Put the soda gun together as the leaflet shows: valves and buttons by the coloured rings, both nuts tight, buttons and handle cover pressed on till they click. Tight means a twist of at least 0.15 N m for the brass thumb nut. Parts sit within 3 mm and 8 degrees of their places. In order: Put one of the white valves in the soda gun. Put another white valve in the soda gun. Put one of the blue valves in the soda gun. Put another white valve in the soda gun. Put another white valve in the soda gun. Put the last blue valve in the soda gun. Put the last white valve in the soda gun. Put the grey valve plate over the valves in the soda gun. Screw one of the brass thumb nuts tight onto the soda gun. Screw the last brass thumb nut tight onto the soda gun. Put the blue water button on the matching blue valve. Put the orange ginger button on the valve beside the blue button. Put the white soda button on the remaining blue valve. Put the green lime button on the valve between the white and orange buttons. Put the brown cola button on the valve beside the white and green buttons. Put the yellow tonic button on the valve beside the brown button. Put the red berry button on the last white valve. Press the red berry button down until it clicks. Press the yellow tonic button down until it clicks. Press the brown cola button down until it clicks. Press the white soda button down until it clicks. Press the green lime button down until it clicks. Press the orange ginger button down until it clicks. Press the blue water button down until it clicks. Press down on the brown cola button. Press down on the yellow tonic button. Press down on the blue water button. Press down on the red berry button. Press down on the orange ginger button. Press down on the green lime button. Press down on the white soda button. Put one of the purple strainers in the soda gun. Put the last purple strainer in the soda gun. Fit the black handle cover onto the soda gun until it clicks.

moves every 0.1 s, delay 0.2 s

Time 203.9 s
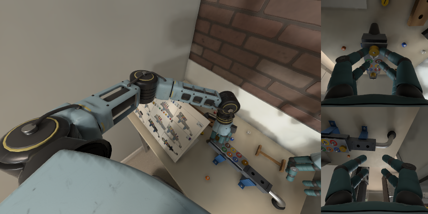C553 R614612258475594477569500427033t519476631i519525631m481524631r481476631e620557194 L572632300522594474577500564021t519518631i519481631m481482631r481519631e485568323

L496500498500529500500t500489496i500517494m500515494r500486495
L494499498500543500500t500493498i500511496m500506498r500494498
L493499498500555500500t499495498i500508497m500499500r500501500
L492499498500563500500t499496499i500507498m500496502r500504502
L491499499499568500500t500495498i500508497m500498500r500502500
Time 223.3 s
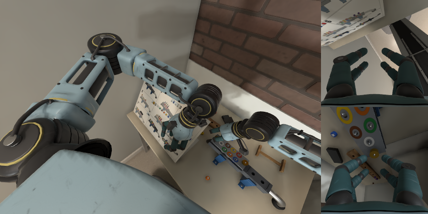C553 R568629307487594531408500462031t518476631i519523631m481522630r481478631e616563227 L508605290467594493523501403030t518523631i519477631m481477631r481523631e461545333

R494500493501427501500
R495503493501437501500e492504518
R497506494501449501500e491502520
R498509496501466500500e493504514
R499509497e495504509
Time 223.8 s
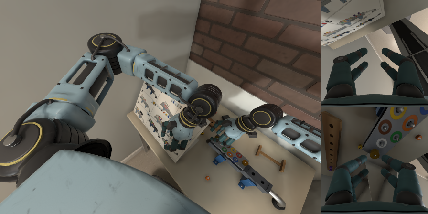C553 R566629304467594509472500404031t518476631i519523631m481523631r481477631e615563230 L508605290467594493523501403030t518523631i519477631m481477631r481523631e462545333

R499507498
hold
hold
R499500499500500500500
hold
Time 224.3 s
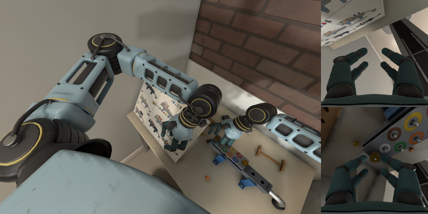C553 R566632303466594500501500400031t518476631i519523631m481523631r481477631e613564234 L508605290467594493523501403030t518523631i519477631m481477631r481523631e462545333

hold
Rt500506500i500495500m500496500r500504500
hold
Rt500506500m500496500r500504500
Rt500506500i500495500m500496500r500504500
Rt500506500i500501500m500496500r500504500
Rt500500499i500501500m500496500r500504500
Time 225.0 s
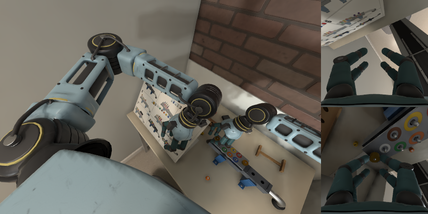C553 R566632303466594500501500400021t518482631i519519631m481519631r481481631e613565234 L508605290467594493523501403030t518523631i519477631m481477631r481523631e461545333

Rm500496500r500504500
Rm500496500r500504500
Ri500499500m500496500r500504500
Rm500496500r500504500
Rt500499500m500496500r500504500
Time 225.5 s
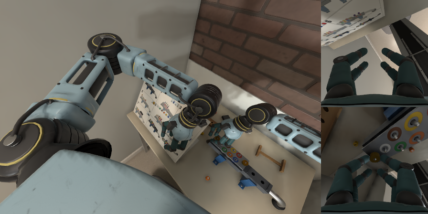C553 R566632303466594500501500400022t518482631i519520631m481513631r481487631e613565234 L508605290467594493523500403030t518523631i519477631m481477631r481523631e462545333

Rm500496500r500504500
Rt500501500i500498499m500499500r500501500
Rt500507498i500488496m500491496r500509496
Rt500514495i500479492m500483491r500517491
Rt500517493i500474488m500478487r500522487
R499499500500502500500
